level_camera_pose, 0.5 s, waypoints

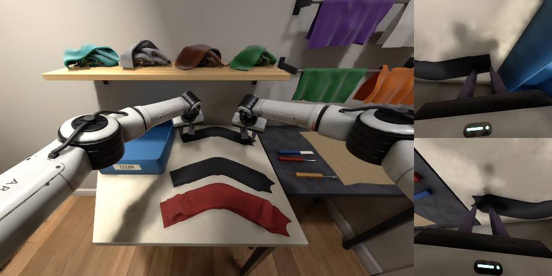R 209 419 556, 26 85 47, -88 0 48, 38. L -110 420 586, -20 85 49, -93 0 -37, 38. Base. Head 0 38. Camera 451, 0 61 79, 100 0 0
R552605389526585547412500548038 L472605397480585549407500463038 B500500500 E500500

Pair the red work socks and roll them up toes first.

R552606390526585547412500548038 L473606397480585549407500463038 E497500
